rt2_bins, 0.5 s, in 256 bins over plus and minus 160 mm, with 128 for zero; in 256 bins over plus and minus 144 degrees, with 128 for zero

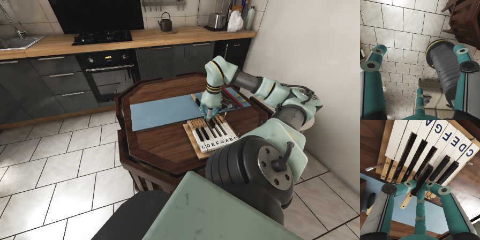R 237 -564 844, 1 -2 -100, 63 78 -1, 6, tips 0 -17 146, 6 6 145, -7 6 145. L 523 136 1081, 0 0 -100, 0 -100 0, 142, tips 0 82 147, 71 -41 147, -71 -41 147. Base. Head -56 43. Camera 70 -71 1297, 41 -61 -68, -83 -56 0

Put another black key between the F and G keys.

0 115 135 119 128 128 128 255 128 128 128 128 128 128 128 128 128 128 128 128 128 128 128 0 128 128 128 128 128 128 128 128 128 128 128 128 128 128
